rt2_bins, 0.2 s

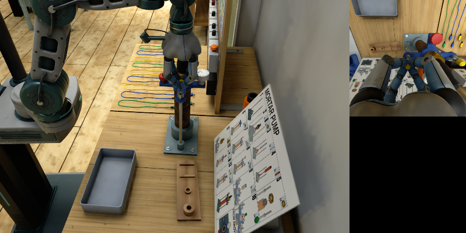R 562 -90 303, 0 0 -100, 78 63 0, 8, tips 0 -13 157, 14 0 157, 0 14 158, -14 0 156. Base. Camera 542 -793 794, 0 74 -67, 100 -1 -1

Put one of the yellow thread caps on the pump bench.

0 122 123 137 128 128 128 255 128 128 128 128 128 128 128 128 128 128 128 128 128 128 128
